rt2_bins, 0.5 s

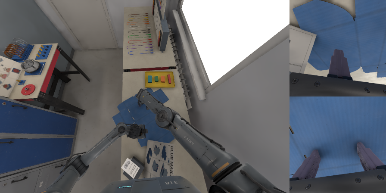R 529 -15 16, 6 3 -100, -47 88 0, 86. L 259 -17 86, 2 -38 -92, 100 2 2, 0. Base. Head -4 67. Camera 218 -4 924, 39 -3 -92, -7 -100 0

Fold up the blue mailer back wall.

0 128 128 128 128 128 128 22 121 100 94 129 128 126 255 128 128 128 128 128
